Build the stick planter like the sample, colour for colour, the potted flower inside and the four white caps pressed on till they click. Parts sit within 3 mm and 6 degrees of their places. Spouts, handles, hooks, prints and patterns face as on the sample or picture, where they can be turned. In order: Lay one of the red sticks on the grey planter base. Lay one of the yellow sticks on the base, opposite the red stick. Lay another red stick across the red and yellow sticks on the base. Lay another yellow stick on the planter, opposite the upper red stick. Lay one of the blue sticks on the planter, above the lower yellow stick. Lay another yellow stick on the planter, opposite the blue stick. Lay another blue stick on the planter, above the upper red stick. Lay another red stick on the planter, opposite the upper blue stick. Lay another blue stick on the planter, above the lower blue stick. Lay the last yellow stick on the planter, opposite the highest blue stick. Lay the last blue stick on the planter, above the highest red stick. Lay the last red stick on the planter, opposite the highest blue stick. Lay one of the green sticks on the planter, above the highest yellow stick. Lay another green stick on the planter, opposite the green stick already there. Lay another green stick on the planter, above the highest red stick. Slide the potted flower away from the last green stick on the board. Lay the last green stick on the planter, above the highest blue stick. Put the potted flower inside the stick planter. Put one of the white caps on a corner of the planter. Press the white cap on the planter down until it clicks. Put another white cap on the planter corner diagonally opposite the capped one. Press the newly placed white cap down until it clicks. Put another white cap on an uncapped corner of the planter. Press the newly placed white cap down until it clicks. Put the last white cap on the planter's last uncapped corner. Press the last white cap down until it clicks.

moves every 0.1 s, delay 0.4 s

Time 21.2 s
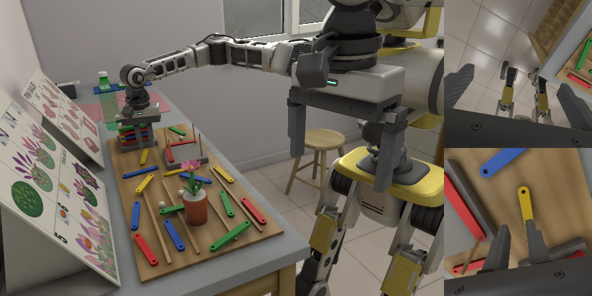C526 R434605477501600500401501490022e494541516 L533553339500600500438500578110e603506326

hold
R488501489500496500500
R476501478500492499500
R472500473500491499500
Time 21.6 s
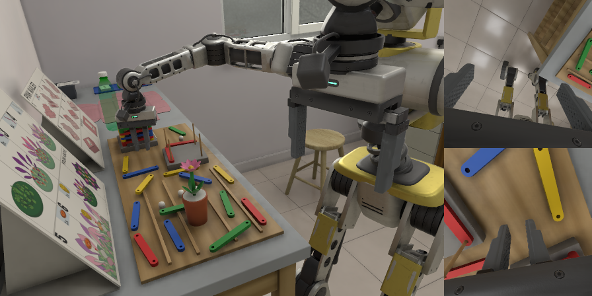C526 R432606478500600500400500491022e493541514 L533553339500600500438500578110e603506326

R475500476500492500500
R485500486500495501500
hold
hold
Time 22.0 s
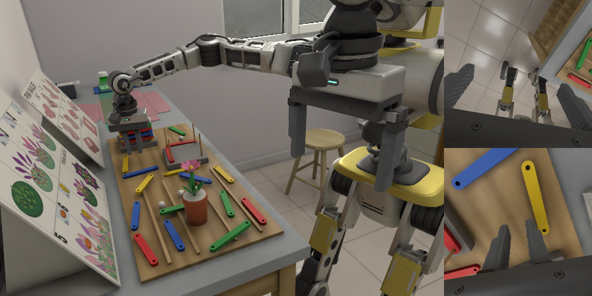C526 R425607472501600500401501484022e489540507 L533553339500600500438500578110e603506326

hold
R500508500
R500516500
R500517500500499500500
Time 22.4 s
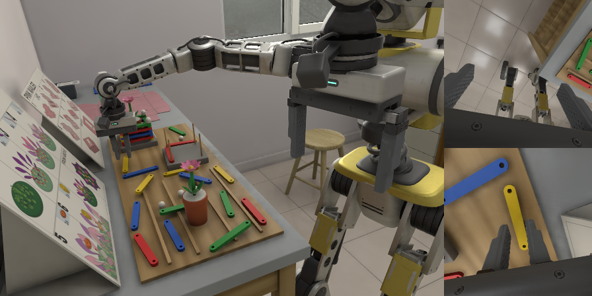C526 R419607467500600500402500478022e484540497 L533553339500600500438500578110e603506326

R500513500
R500507500
hold
hold
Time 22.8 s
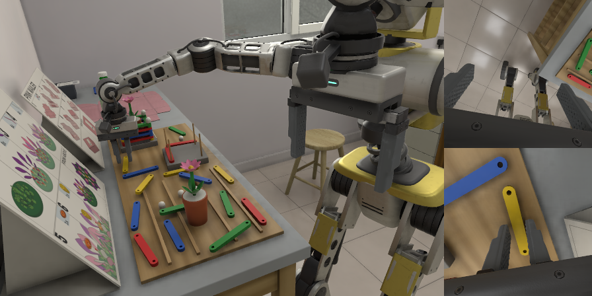C526 R419611468500600500402500478022e484541496 L533553339500600500438500578110e603506326

hold
R500500500500500500489
hold
hold
hold
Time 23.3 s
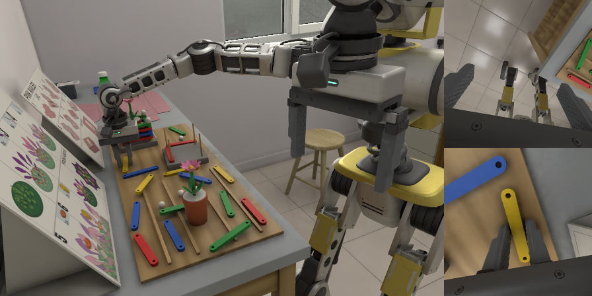C526 R419614468500600500403500477022e484543496 L533553339500600500438500578110e603506326

R500497500
R500494500
R504481501
R511461502
R525452504500499500500
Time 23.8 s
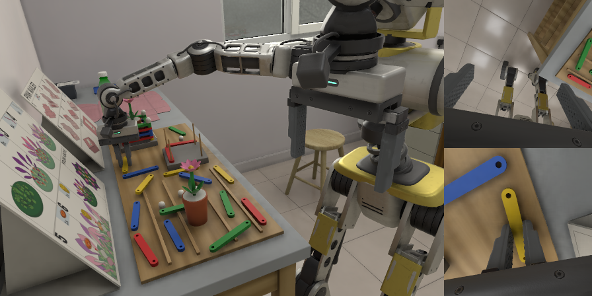C526 R419614468500600500403500477015e484543496 L533553339500600500438500578110e603506326

R542457507500498499500
R554468510500497499500
R560477512
R564483512501498499500
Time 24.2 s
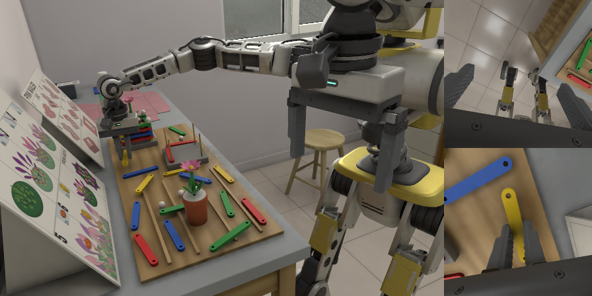C526 R421605468500600500403500477015e486539500 L533553339500600500438500578110e603506326

R565487511501498499500
R559493510500498499500
R547500509
R531504506
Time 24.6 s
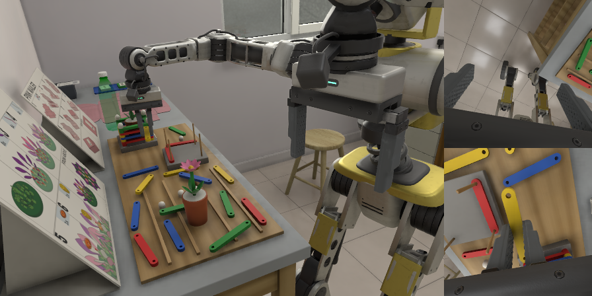C526 R443590471499600500403499474015e497540519 L533553339500600500438500578110e603506326

R514503503
hold
hold
R508504502e505508503
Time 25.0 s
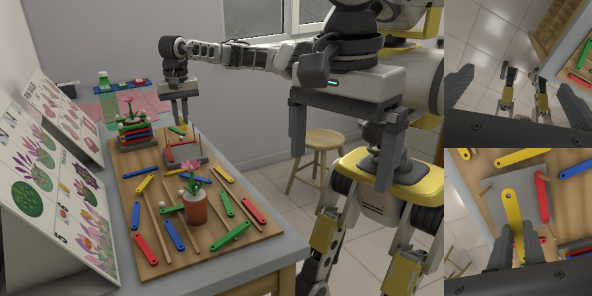C526 R467586475499600500404499471015e509550531 L533553339500600500438500578110e603506326

R515507505e510513506
R512508504e509511505
R505508501
R500507500
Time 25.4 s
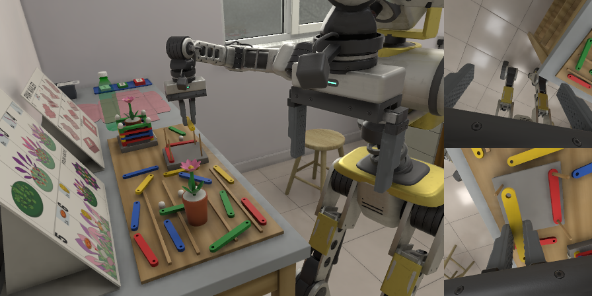C526 R471587475500600500404500471015e511552532 L533553339500600500438500578110e603506326

R499509500
R500515500
R500523500
R500530500
